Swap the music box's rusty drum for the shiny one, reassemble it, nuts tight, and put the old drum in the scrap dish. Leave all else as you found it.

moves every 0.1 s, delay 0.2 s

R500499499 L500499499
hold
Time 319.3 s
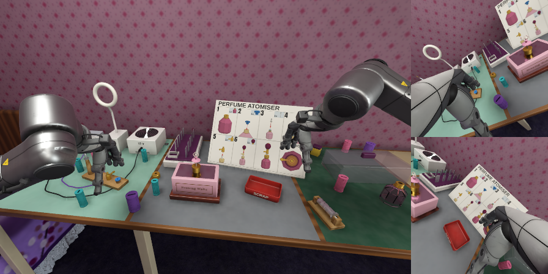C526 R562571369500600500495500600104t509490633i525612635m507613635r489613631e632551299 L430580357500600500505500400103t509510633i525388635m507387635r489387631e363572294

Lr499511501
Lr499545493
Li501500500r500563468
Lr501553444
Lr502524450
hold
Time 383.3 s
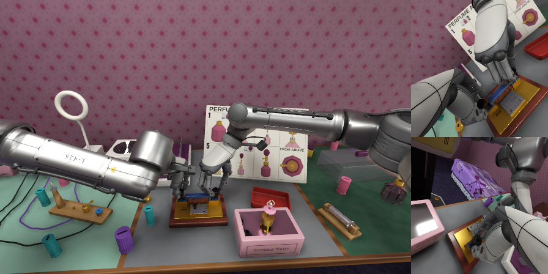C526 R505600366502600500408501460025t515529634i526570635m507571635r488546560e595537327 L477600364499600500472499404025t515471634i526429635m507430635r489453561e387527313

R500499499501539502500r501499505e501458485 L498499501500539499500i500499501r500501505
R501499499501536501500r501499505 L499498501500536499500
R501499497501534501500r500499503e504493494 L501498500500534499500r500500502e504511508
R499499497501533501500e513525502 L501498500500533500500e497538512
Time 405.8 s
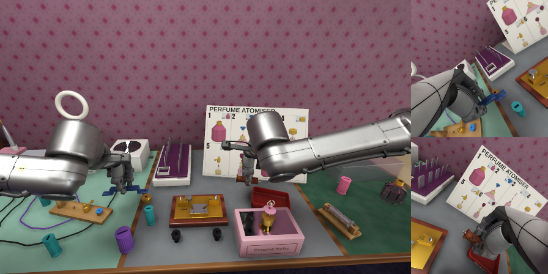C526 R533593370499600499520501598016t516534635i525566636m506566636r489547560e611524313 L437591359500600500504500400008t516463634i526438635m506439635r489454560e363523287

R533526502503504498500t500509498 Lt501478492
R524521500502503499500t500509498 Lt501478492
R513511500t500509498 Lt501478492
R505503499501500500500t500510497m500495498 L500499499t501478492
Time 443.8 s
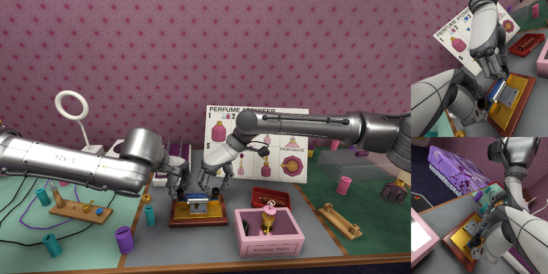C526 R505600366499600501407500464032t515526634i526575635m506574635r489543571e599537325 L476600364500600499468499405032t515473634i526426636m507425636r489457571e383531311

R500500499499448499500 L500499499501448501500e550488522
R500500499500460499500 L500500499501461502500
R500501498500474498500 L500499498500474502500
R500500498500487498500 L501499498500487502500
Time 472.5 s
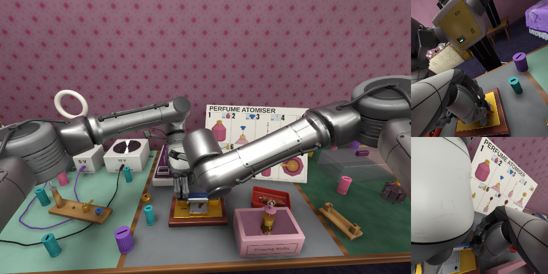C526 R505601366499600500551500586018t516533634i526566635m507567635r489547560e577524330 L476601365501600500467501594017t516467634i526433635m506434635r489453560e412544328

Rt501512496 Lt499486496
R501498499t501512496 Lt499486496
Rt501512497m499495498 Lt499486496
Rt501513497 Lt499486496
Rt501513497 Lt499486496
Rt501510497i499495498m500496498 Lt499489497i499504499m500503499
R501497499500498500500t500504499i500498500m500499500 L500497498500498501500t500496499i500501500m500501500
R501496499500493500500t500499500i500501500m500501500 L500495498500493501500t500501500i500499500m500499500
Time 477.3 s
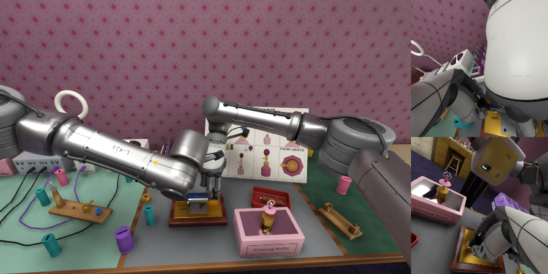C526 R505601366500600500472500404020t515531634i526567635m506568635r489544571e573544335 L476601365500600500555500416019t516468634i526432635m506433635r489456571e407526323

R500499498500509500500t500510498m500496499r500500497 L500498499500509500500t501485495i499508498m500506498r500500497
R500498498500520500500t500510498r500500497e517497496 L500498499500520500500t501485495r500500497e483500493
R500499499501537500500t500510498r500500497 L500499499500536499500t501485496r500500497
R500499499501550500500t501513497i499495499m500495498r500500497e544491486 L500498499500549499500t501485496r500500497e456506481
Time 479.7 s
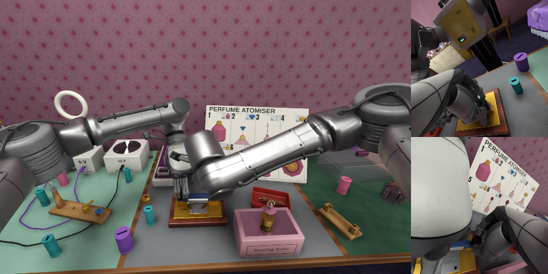C526 R505601366499600501550500587017t516533634i526566635m507566634r488546560e579528330 L476601365501600499466501594017t516467634i526433635m506434634r488454560e412545328

Rt500511497i499496499m500497499 Lt500489497i499505499m500503499
R500496499500497499500t500503500i500499500m500499500 L500496498501497501500t500497500i500501500m500501500
R500494499500490499500t500499500i500501500m500501500 L500495498501490501500t500501500i500499500m500499500
R500495500499472500500 L499495499500472501500
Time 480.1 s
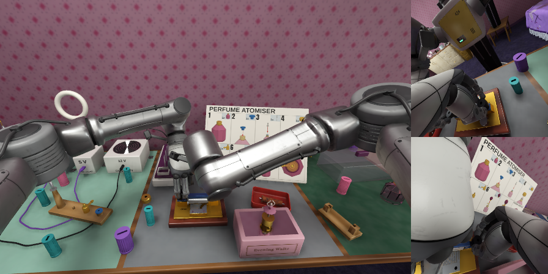C526 R505601366499600501550500586018t516533634i526566635m507566634r488546560e578527331 L477601365501600499466501594017t516467634i526433635m506434635r488454560e412545328

R500497499499455500500t500500499m500501499e542505487 L499497499500455501500i500499500m500499500e462494486
R501499498500446500500t500500499i500501500 L499499499500446501500t500500499i500499500m500498500
R501500498500445500500t500497500i500504500m500503500e547508480 L499499499501444500500t500503500i500497500m500496500e453485477
R501500499500444501500t499496500i500504500m500504500 L499499499501444499500t499505500i500494500m500494500r500501504
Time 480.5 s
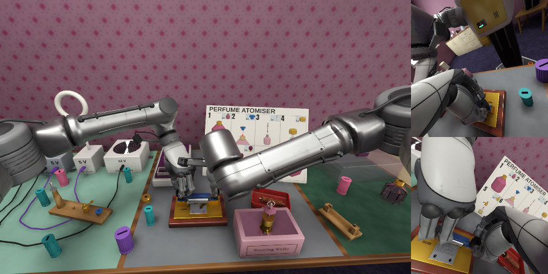C526 R504600366500600500506500600021t515531634i526567635m507568634r488546560e587528328 L477600365499600500428499569020t515469634i526432635m506433635r488454560e403543325

R501499499500446501500t500497500m500504500e530498482 L499499499501446499500r501503507e467471474
R502499499500452501500t500499500i500503500m500503500r500498504 L499499499501452499500t500502500m500497500r501503507
R501499500500459501500i500503500m500502501r501497507e502480492 L499499499501458499500i499499500r500501506e493461483
R501499501500462501500t500499501m500502501r501498508 L499499499501462499500r500500504
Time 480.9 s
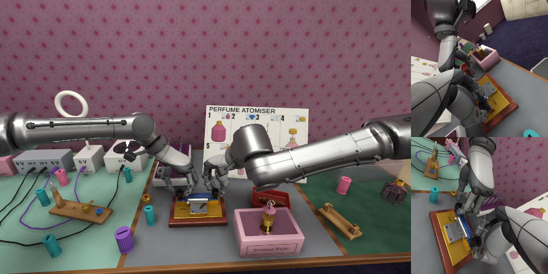C526 R505600366501600500434501575028t515528633i526571635m507572634r488546560e603528320 L476600365499600500400499498031t515474634i526426635m507427635r489456565e386533315

R501498502500464501500r500499506 L500499498501464499500r500500503
R499498500500466501500r500500504e497520509 L501500497500466500500r500500502e494503497
R498498499500465500500e501546515 L501500497500465500500e489528503
R500500499500457499500r500500502e493555519 L500500499501457500500
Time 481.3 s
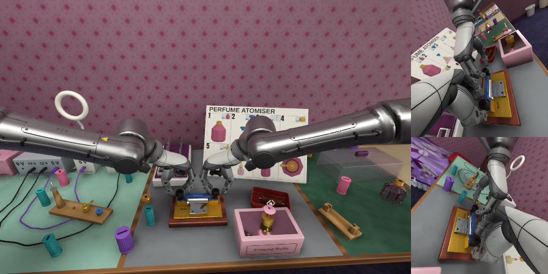C526 R505600367500600501405500530032t515527634i526574635m507574635r489543569e602521319 L476600365499600499416499446031t515474634i525426635m507426635r489457570e385519309

R501500499499449500500 L500500500502449500500
R500499497499445500500 L501499500502446500500
R500499498499444500500e452520524 L501498499501445500500
R500500498500444499500 L500499499500445501500e546495525
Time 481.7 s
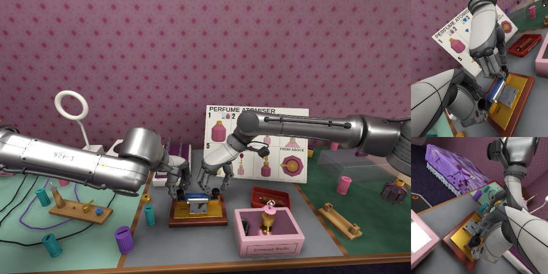C526 R505600366499600501406500467032t515526634i526574635m507574635r489543571e600539325 L476600365500600499466499406031t515474634i525426635m507426635r489456571e383528311

R500500499500447499500e444504519 L500499499500447502500
R500501499500459498500 L500501499501459502500
R500502499500473498500 L501502498501473502500
R500502498500486498500 L500502498500487502500
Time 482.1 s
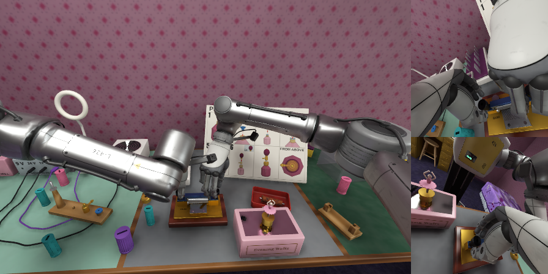C526 R505600366498600500455499411032t515526634i526574635m507574635r489543571e581545333 L476600365502600500540499408031t515474634i525426635m507426635r489456571e399527320

hold
hold
hold
Rt501504500i500498500m500497500 Lt500497500i500504500m500502500
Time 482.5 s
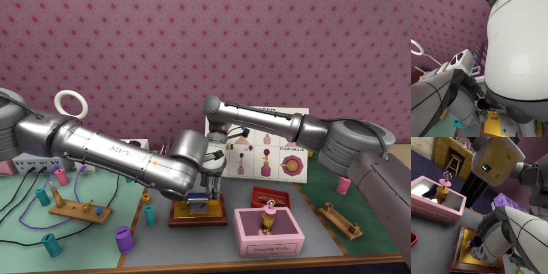C526 R505601366499600500472499404032t515526634i526574635m507574635r489543571e573546335 L476601365500600500555500417031t515474634i525426635m507426635r489456571e406527323

Rt501506500i500494500m500494500 Lt501494500i500505500m500506500
Ri500491500m500496500 Lt501491501i500505500m500509501
Rt501505500i500496500m500496500 Lt501496500i500505500m500504500
Rt500499500i500496500m500496500 Lt500502500i500505500m500504500
Ri499500500m500496500 L500499499t500494498i500502499m500502499
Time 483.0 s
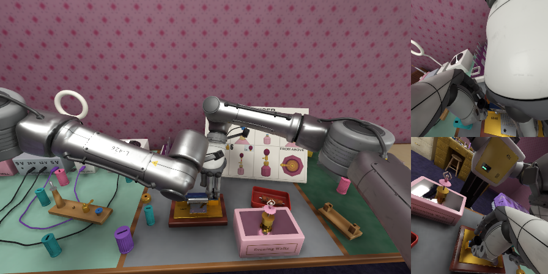C526 R505601366500600500472500404022t515531634i526569635m507570635r489543571e573546335 L476601365500600500555500416022t515469634i525430635m507431635r489456571e406527323

Rt501507498i499498499m500499499r500500499 Lt501487496i499504498m500505498r500500497
Rt501513497i499495499m500497498r500500497 Lt501486496
Rt502517495i499493498m500495497 Lt501487497i499505499m500505498r500500497
R500499499t501515496i499493498r500500497 Lt501488497r500500497
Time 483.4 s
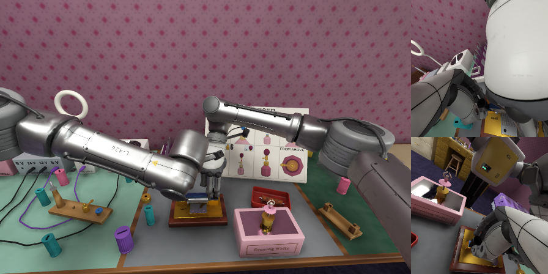C526 R505601366500600500472500404020t515531634i525567635m507567635r489543571e573546335 L476601365500600500555500416019t516468634i525432635m507433635r489456570e406527323

R500499499501504500500t501512497i499494498m500495498r500500497 L500499499500504500500t501488497r500500497
R500499499501512500500t501511497r500500497 L500499499500511500500t501488497r500500497
R500499499500525500500t501511497r500500497e521497495 L500499499500525500500t501488497r500499497e479502492
R500499499500541500500t500511497r500501497 L500499500500541499500t501489497r500499497
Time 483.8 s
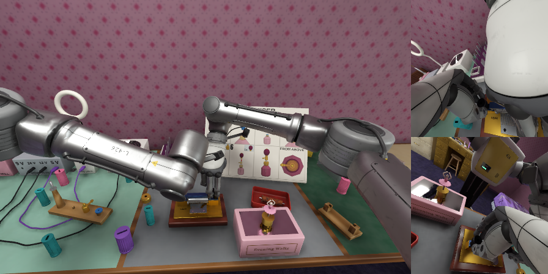C526 R505601366500600500470500405018t516533634i526566635m507567634r489543567e574545335 L476601364500600500553500415018t516467634i525432635m507433635r489456566e406527323

R500499499500552500500t500511497r500501497e547490484 L500499499500552499500t501488497i499506498r500499497e456506479
R500499499500556501500t501513496i499493498r500501497 L500499499500556499500t501486496m500506497
R501499499500556501500t501515496i499492498m499494498e543479478 L500499499500556499500t501484496i499507498m500507497r500499498
R501499500501555501500t501517495m499493498r500501498 L500499499500555499500t501483495m500508497
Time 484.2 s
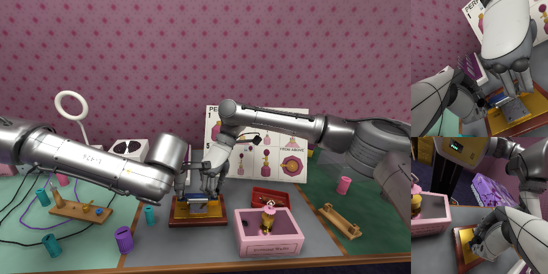C526 R505601366501600500426501433018t516533634i526566635m507567634r489544563e587543331 L476601365499600499504500400018t516467634i525433635m507433635r489455562e393528317

R501499500501551501500t501516495i498492497e523465479 L500499499500551499500t501484495r500498499e490483487
R500499499501544502500t501516495i497491497r500502499e510461483 L500499499499544499500t501484495i499508497
R501499499501538502500t501516495 L500499500499538499500t501484495
R501499499500536501500t501516495i498491497e506494494 L500499501500536499500t501485495e504507506
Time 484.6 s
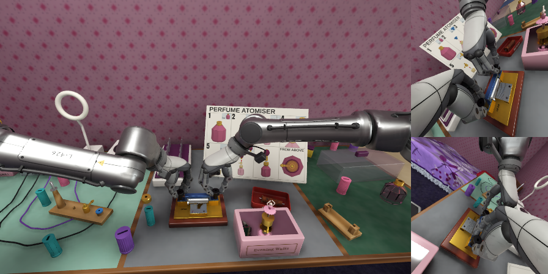C526 R505601366502600500400502505017t516533634i527566635m506567635r489545561e602531322 L476601365498600500432499427017t516466634i525433635m507433635r489454560e382526309

R500499499500538500500t501516495 L501499500501538499500t501485495e497539512
R500499499501541500500t500516495 L500499499500541500500t501484495e500551516
R499499499501546500500t500516495 L500499498499546500500t501484495
R499499499501551501500t500516495 L500498498499552500500t501484496
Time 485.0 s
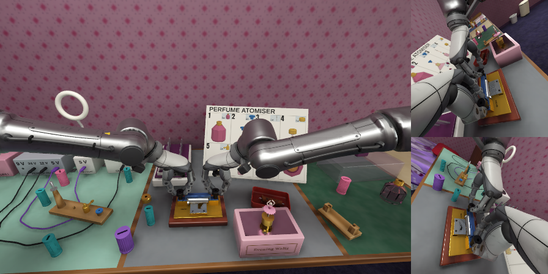C526 R505601366501600499417501556017t516534634i526567635m506567635r489547560e604525319 L476601365499600500404499473017t516467634i526433635m507434635r489453560e383528311

R500499500500555501500t500516495 L500498498499555500500t501484496e540529529
R500499500500556500500t500516495 L500499498499557500500t501484495
R499499499500557499500t500516495 L500499498499557501500t501484495e555513526
R499499499500557499500t500516495m500494497e445496519 L500499498500557502500t501484495e557502522
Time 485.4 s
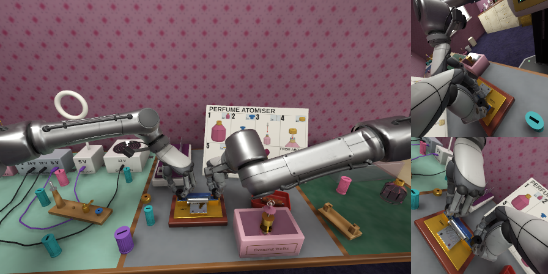C526 R505601366499600500474500597017t516533634i526566635m506566635r489547560e598530324 L476601365500600501409500542017t516466634i526433635m507434635r489453560e392543319

R500498499500542499500t500516495 L500498497500543502500t501485495
R500498498500520498500t500517495m500495498 L499498497499521502500t501484495m500506497
R500498499500506498500t500517495 Lt501484495
Rt500517495 Lt501484495m500504498
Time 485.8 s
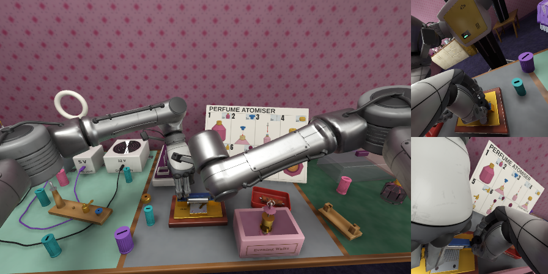C526 R505601366498600500546500589017t516533634i526566635m506566634r489547560e580528330 L477601365501600500462500593016t516467634i526432635m507436635r489453560e411545327

Rt500517495 L500499498500500500500t501484495
R500499499t500517495 Lt501484495
Rt500517495 Lt501484495
Rt500517495 Lt501484495m500503498
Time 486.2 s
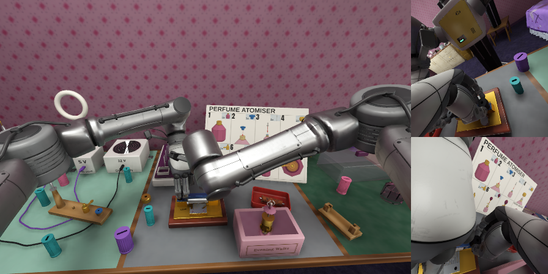C526 R505601366500600501551500586017t516533634i526566635m507566634r489547560e578528331 L477601365501600499466501594016t516467634i526432635m507436634r489453560e412546328

Rt500517495 Lt501484495
Rt500517495 L500499499500500500500t501484495i499509498
Rt500517495 Lt501484495
Rt500517495 Lt500484495m500503499
Rt500517495 Lt500484495i498510497
Rt500511497i499495499m500497499 Lt500490497i499506498m500502499
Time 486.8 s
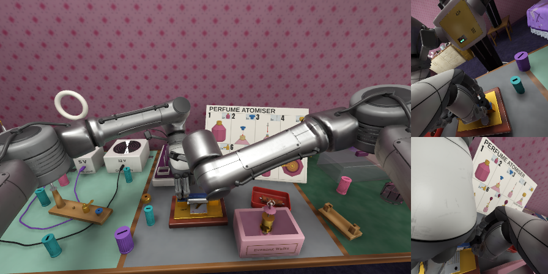C526 R505601366500600500551500586017t516533634i526566635m506566635r489547560e578528331 L477601365503600499466502594016t516466634i526432636m507437634r489453560e412546328

Rt500503500i500499500m500499500 Lt500498500i500502500m500501500
Rt500499500i500501500m500501500 Lt500501500i500499500m500499500
R500499499
Rt500499500i500501500m500501500 Li500499500m500498500
Rm500501500 Lt500501500i500499500
Rt500497500i500504500m500504500 Lt499503500i500496500m500496500
Rt499494500i499508500m500508500r500498504 Lt499508500i500493500m500490501r500502504
Rr500499506 Lt499506500i499494500r500503507
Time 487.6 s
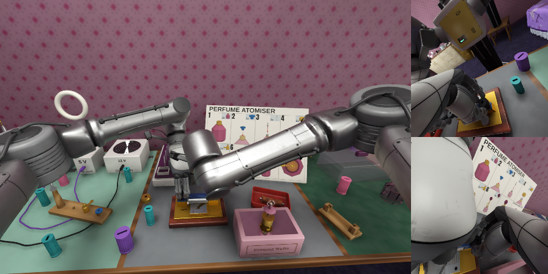C526 R505601366500600500551500586022t515530635i527568635m507568635r489547560e578528331 L477601365502600499466502594020t515469634i526430636m507434634r489453560e412546328

Rm500505500r500499506 Lm500493501r500503507
Ri500502500r500499506 Lr500501506
Rr500498505 Lr500500504
R500495499 L500495498501500501500r500500503
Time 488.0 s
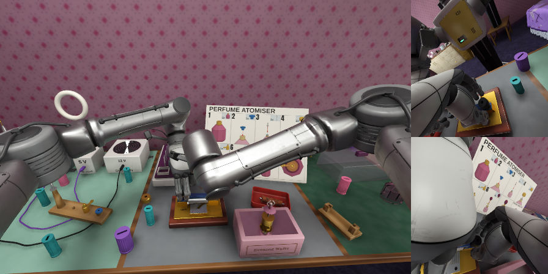C526 R505601366500600500551500586035t514525634i526576635m507576635r489545566e578528331 L477601365502600499466502594035t514475634i526423636m507424635r489456567e412546328

R502484498 L498483498501500502500
R505474495500496500500r500500501 L494474498500496502500
R510475490500483500500 L484476497500483501500e478487492
R516481486500471500500 L474485496500470500500e457489483
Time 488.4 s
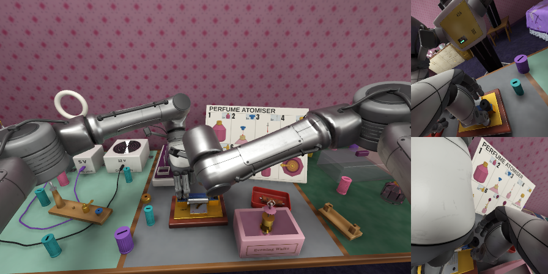C526 R505597365500600500550500586036t514524634i526576635m507576635r489543571e578527330 L477597364500600500466500594035t514475634i525423636m507424635r489456571e412544328

R521484483500463500500 L467493496500462500500e445492475
R524484481500460500500 L464497495500458500500e442493469
R525483479500458500500 L463499495500456500500e442492463
R526483479500457500500 L463499495500456499500e446489459
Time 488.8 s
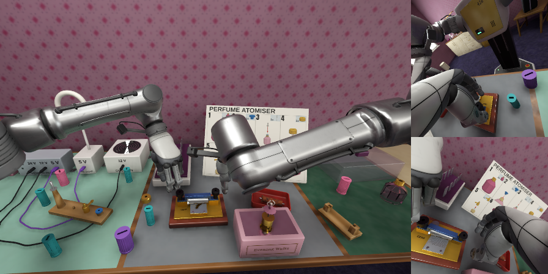C526 R512589360500600501510499600036t514524634i526577635m507576635r489543571e595523323 L466592364499600500429499570035t514475634i525423636m507424635r489456571e397539321

R526483479499457501500 L463498495500456499500
R525484480499458501500 L463499495500457499500
R522485482500458501500 L465499495500459500500
R521487483499458500500 L468499496501463500500e473486461
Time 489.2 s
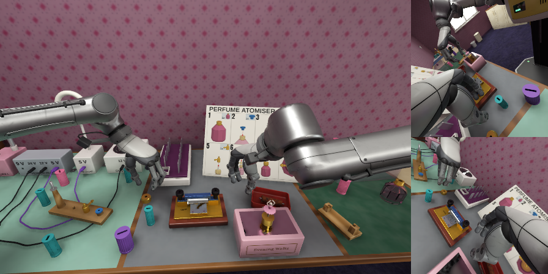C526 R523582352500600500450500587036t514524634i526577635m507576635r489543571e619522306 L450591362499600499401499514035t514475634i525423636m507424635r489456571e373534305

R526489481499460500500 L476499496501471499500e481488469
R528491478499464501500 L484498497501480499500e489492480
R524495481499471501500 L493499498500490500500
R516498486499479501500
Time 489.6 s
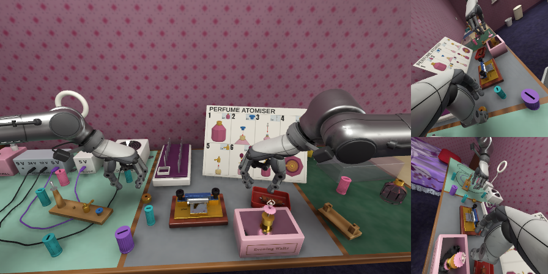C526 R533578344501600501411500545036t514524634i526577635m507576635r489543571e631520290 L438591361500600500406500466035t514475634i525423636m507424635r489456571e361528288

R508500493499489500500
hold
hold
hold
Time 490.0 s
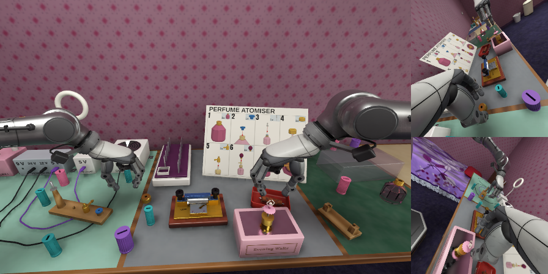C526 R539577339499600501402499521036t514524634i526577635m507576635r489543571e634520284 L437591361500600500408500461035t514475634i525423636m507424635r489456571e360527285

hold
R500512500t500498500i500502500m500502501 L500499499
R500525499t499496499i500504500m500504500
R500534499m500504500e499509508
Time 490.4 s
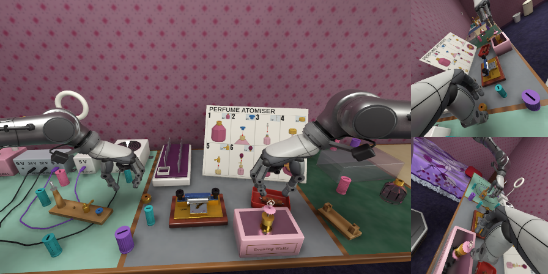C526 R539577339500600500402499521036t514524634i526577635m507577635r489543571e634520284 L437591361500600500408500461035t514475634i525423636m507424635r489456571e360527285

R500536499t500498500e499509508
R499534498
R500530498
R500522499
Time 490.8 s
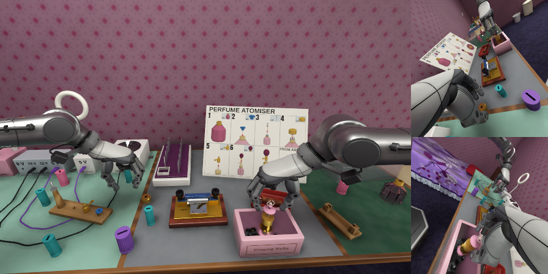C526 R538592339500600500402500521044t514521634i526580635m507581635r489543571e634524287 L437591361500600500408500461035t514475634i525423636m507424635r489456571e360527285

R500514499
R500507499
hold
R500499499
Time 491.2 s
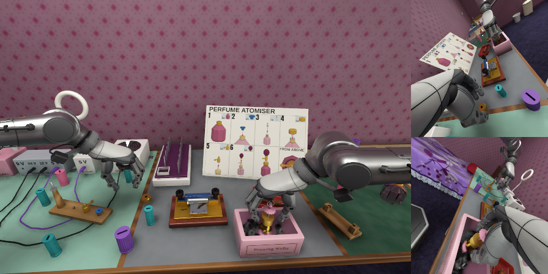C526 R538600339500600500402500521044t514521634i526580635m507581635r489543571e634528289 L437591361500600500408500461035t514475634i525423636m507424635r489456571e360527285

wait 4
R499499499
hold
hold
hold
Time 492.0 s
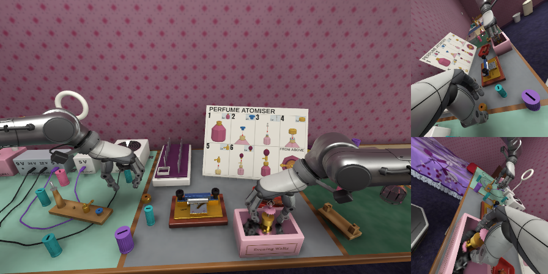C526 R538601339500600500402500521044t514521634i526580635m507581635r489543571e634528289 L437591361500600500408500461035t514475634i525423636m507424635r489456571e360527285

Rt501504500i500497500m500497500
Rt501508500i500493500m500493500
Rt502510500i500490500m500491500
Rt502511500i500489500m500490500
Rt501504500i500498500m500496500
Rt500506498i499498499m500499499r500500499
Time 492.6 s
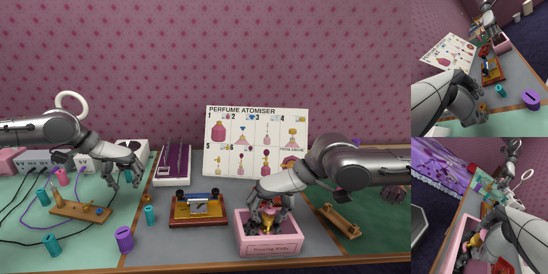C526 R538601339500600500402500521030t515528634i526574635m507574635r489543571e634528289 L437591361500600500408500461035t514475634i525423636m507424635r489456571e360527285

Rt501515495i498494497m500495497r500500497
Rt502525491i498488496m500489495
Rt502524491i498487496r500500497
Rt502524492i498485496m499488496r500500497
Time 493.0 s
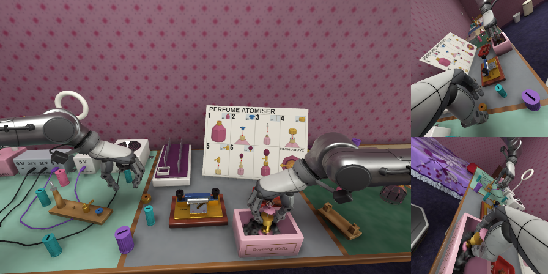C526 R538601339500600500402500521022t516533634i525571635m507571635r489544570e634528289 L437591361500600500408500461035t514475634i525423636m507424635r489456571e360527285

Rt502523492r500500497
Rt502524492r500500497
Rt502524491r500501497
Rt502525491r500501497
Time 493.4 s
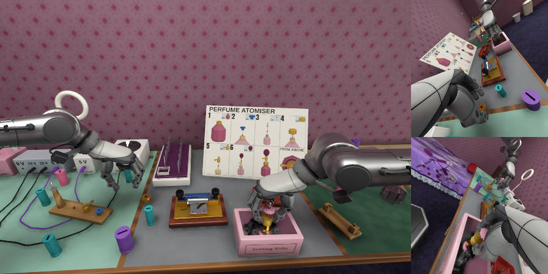C526 R538601339499600500402499521020t516533634i525570635m506569634r489544566e634528289 L437591361500600500408500461035t514475634i525423636m507424635r489456571e360527285

Rt501525491r500501497
Rt501525491
R500495499t501525491r500501498
R500487499t501525491
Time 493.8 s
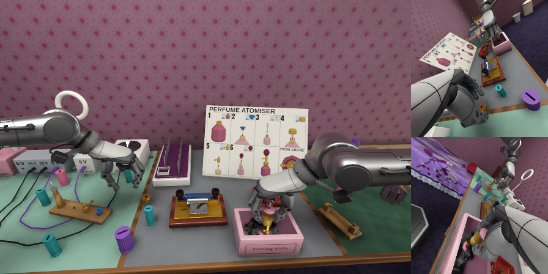C526 R538601339499600500402499521020t516533634i525569635m506569634r489545562e634528289 L437591361500600500408500461035t514475634i525423636m507424635r489456571e360527285

R500477499t501524491r500502499
R500468499t501524491
R500462499t501524491
R500460499t500524491e497485495
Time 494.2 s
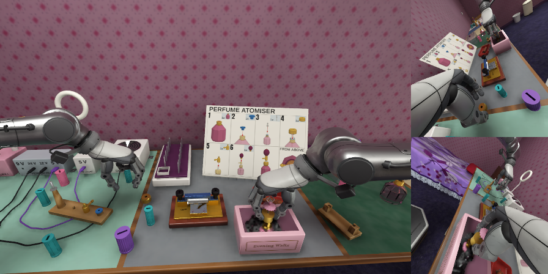C526 R538596339499600500402499521020t516534634i525570635m506569634r489546560e634527288 L437591361500600500408500461035t514475634i525423636m507424635r489456571e360527285

R493464503t500524491e492486504
R480471509t500524491e485489518
R468482515t500524491e477493532
R459491520t500524491e470495540
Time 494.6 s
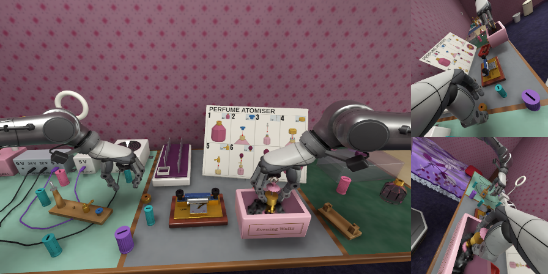C526 R537581340499600501402499521020t516534633i525570635m506569635r489547560e633521286 L437591361500600500408500461035t514475634i525423636m507424635r489456571e359527285

R455497522500499500500t500524491e466497542
R454499522t500524491e463499541
R454499522t499524491e462501538
R454499522t499524491e460501535
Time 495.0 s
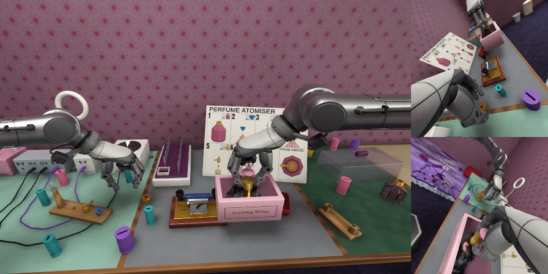C526 R522576348500600499402500520019t516534633i525570635m506569635r489547560e622518300 L437591361500600500408500461035t514475634i525423636m507424635r489456571e360527285

R456499521t499524491e460501531
R459499520t499524491e462501527
R465499517t499524491e467502522
R474499513t499524491e475503516
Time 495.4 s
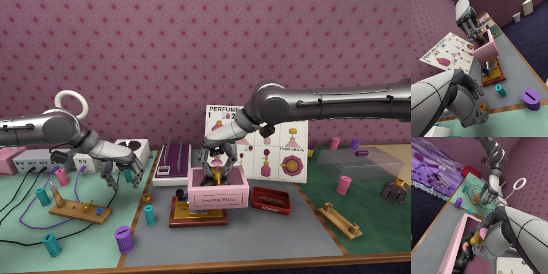C526 R503576357500600499402500520019t516534633i525570635m506569635r489547560e606517315 L437591361500600500408500461035t514475634i525423636m507424635r489456571e360527285

R484499507t499524491e484503510
R494499502t498523491e493503505
R500499500501499501500t498523491i499486495e498502502
Rt498523491e499502501
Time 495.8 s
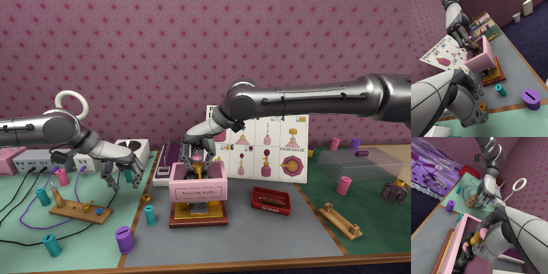C526 R491576363500600499402500520019t516534633i525570635m506569635r489547560e595518321 L437591361500600500408500461035t514475634i525423636m507424635r489456571e360527285

Rt498523491
Rt498524492m501490496
Rt498524492
Rt498524492
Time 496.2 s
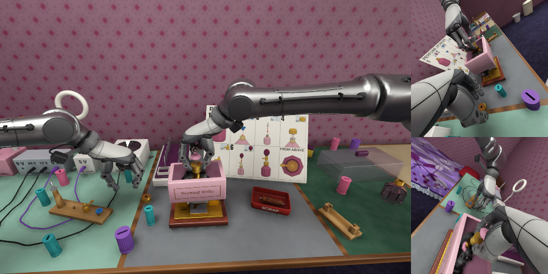C526 R491576364499600500402499519019t516534633i527569635m506569634r489547560e595518322 L437591361500600500408500461035t514475634i525423636m507424635r489456571e360527285

R502499498t498524491
Rt498524491i497487496
Rt498524491
Rt498524491
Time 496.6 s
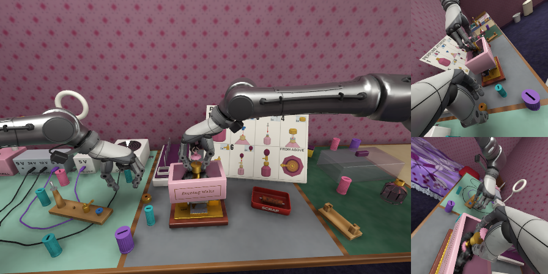C526 R491576363499600500402499519019t516533634i527569635m507569635r489547560e595518321 L437591361500600500408500461035t514475634i525423636m507424635r489456571e360527285

Rt498524491
R501501499t498524491
R502512498501502501500t498523491
R502524498501503502500t498523491
